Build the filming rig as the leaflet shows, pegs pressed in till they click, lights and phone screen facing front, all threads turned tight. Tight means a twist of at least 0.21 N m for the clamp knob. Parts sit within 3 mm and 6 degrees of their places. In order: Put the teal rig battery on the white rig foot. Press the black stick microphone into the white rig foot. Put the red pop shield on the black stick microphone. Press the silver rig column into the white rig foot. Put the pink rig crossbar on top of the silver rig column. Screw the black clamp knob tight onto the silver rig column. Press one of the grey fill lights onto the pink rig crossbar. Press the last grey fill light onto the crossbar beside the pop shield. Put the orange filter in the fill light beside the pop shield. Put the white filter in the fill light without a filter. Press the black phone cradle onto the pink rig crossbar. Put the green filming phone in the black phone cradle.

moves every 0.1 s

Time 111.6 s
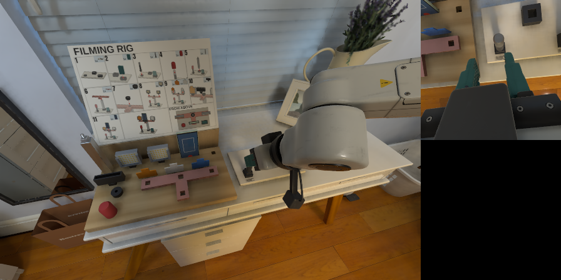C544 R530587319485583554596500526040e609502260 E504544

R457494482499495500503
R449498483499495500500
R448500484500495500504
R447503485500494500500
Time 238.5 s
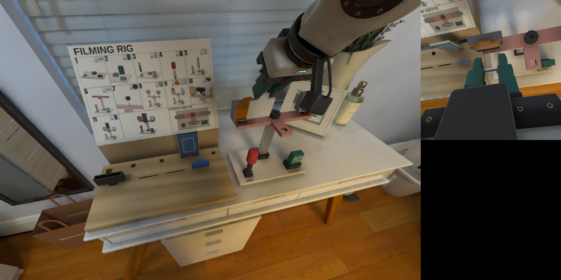C544 R532543335487581558598501522023e611502258 E504544

R551489514
R551493516
R550496518
R549498519
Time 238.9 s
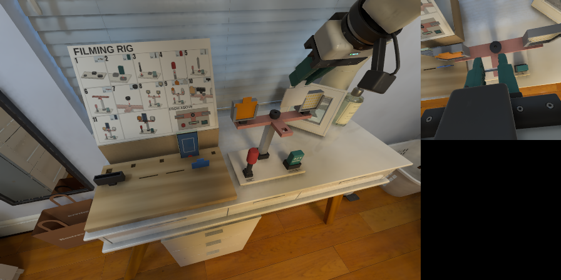C544 R551540340487581558598501522023e620506250 E504544

R548500519500500500500
R545501519
R538502518
R530502518
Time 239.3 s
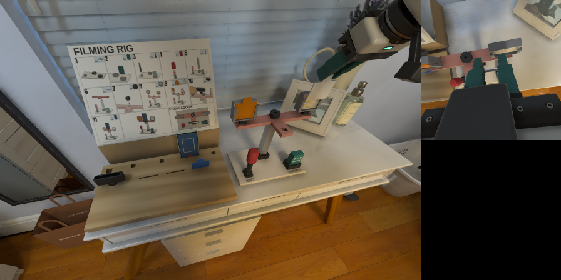C544 R573540349486581557598501522023e623512247 E504544

R516504516
R504505514
R499503509
hold
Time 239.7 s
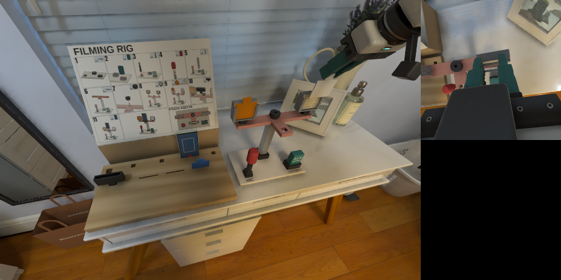C544 R577542354487581557598501522023e622514250 E504544

hold
hold
R499499504
R498498507500499501500
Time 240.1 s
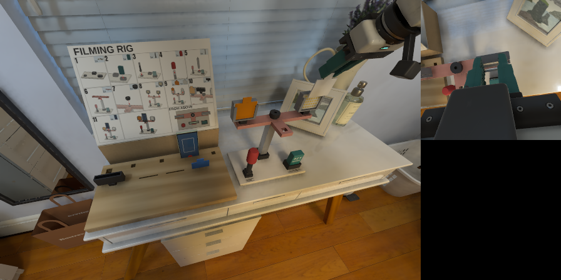C544 R577542355487581558598501522023e621514250 E504544

R497500508499499500500
R498501506
R498503504
R500505502
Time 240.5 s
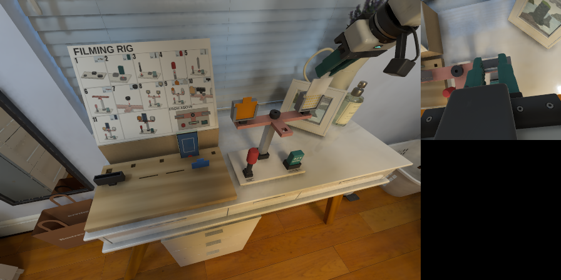C544 R576542358486581557597501522023e620514253 E504544

R500506501
R500506500
R499504499499500500500
hold
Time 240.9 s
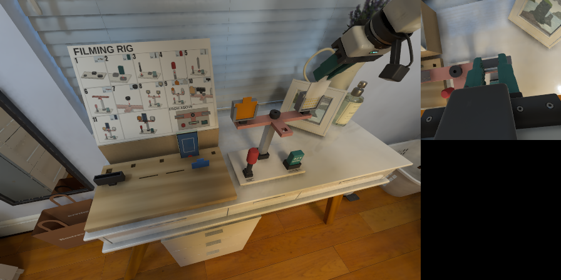C544 R576545358486582556597501522023e620515253 E504544

R500499500
hold
R500500500
R499506500499500500500
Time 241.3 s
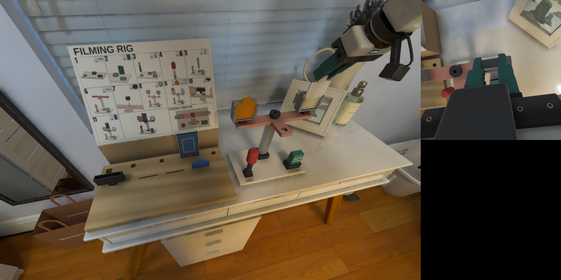C544 R576545358486582556597501522023e620515253 E504544

R500512500498500500500
R500515500498500500500
R500515500
R499514500
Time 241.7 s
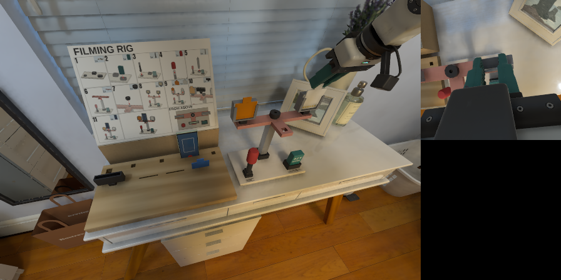C544 R576551358486583554597502522023e620518254 E504544

R500513500
R500508499
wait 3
R500500500500500500515
hold
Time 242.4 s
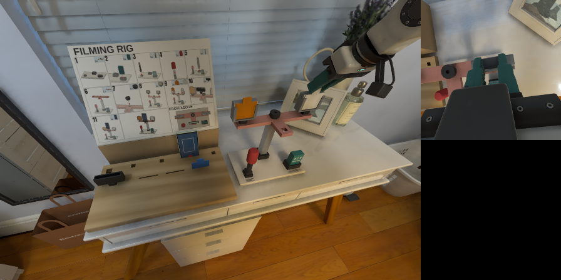C544 R576554358486583554597501522023e620519253 E504544

hold
hold
hold
hold
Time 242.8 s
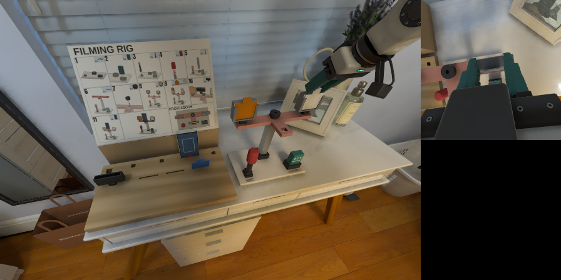C544 R576554358486583554597501522038e620520253 E504544

hold
hold
R500495498
R501488496
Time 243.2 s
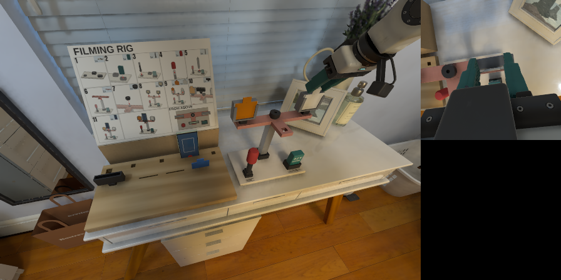C544 R576553358486583554597501522038e620519253 E504544

R501483495
R501483495
R501488496
R501493498
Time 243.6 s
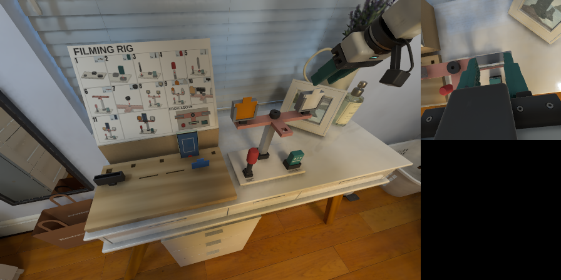C544 R576547356486583554597501522038e621516252 E504544

hold
hold
hold
R494500495500500500503
R485501490500500500508
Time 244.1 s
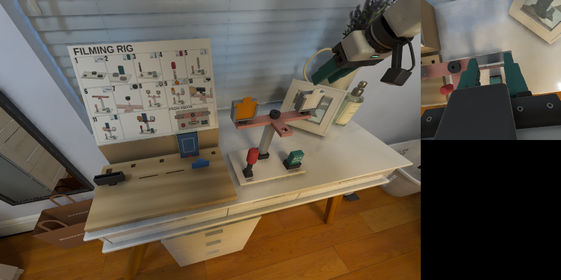C544 R575547355486583554597501522038e621515252 E504544

R472505485
R462511482500500500514
R455515479
R452517478500500500514
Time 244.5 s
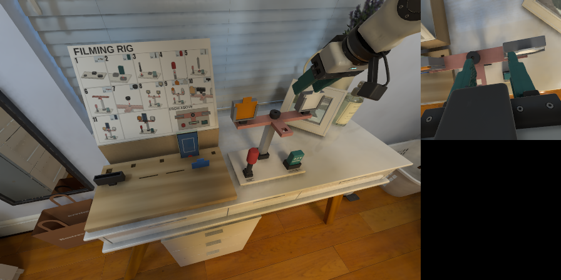C544 R561551348487583555598501522052e620514252 E504544

R450517478e489498513
R450517478500500500506e487500516
R451517478
R451517479500500500506
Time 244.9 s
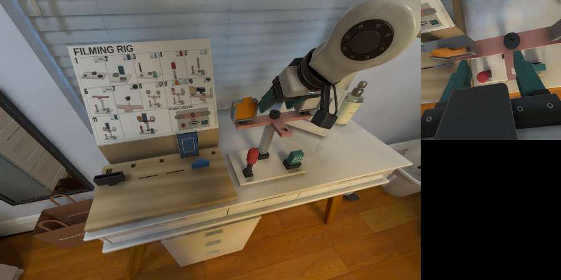C544 R543558342486583555597501523065e618512263 E504544

R450517479
R450517479500500500505
R450517481
R450517482500499500504
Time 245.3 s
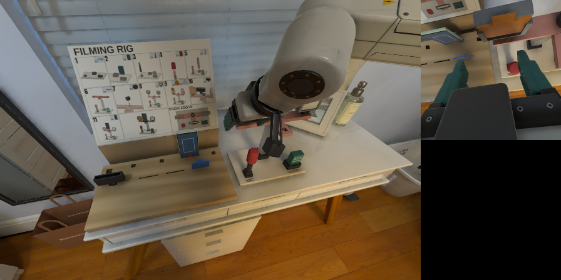C544 R522565334486582555597501523076e607511273 E504544

R449517483
R449517484500500500503e458507527
R448518486e455509526
R448518487500500500503e451509524
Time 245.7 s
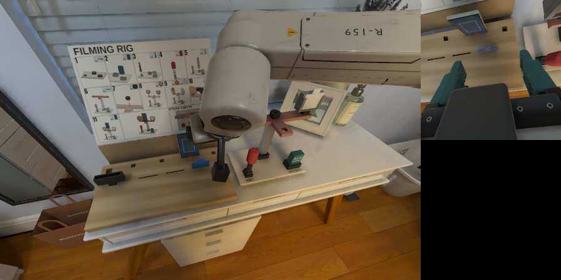C544 R497573325487582555598501522083e586514281 E504544

R448517487e449509521
R448517488e447512518
R448517490501500500500
R447517491501500500504
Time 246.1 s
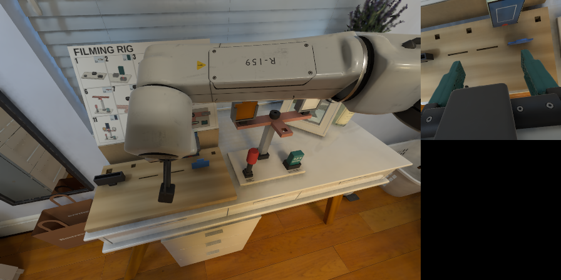C544 R478580322487582555597500523086e567518292 E504544

R447517492
R447517493
R448518493
R448517493
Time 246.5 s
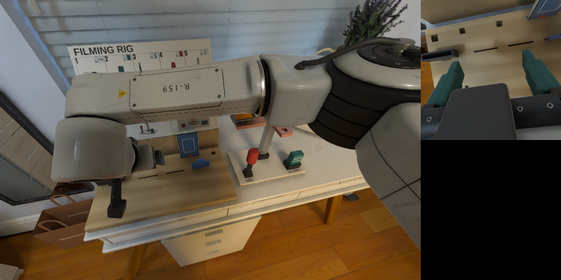C544 R458587320487582556597500523090e544523294 E504544

R448517493e447518494
R449517494501500500504e449519491
R453517495
R459515496
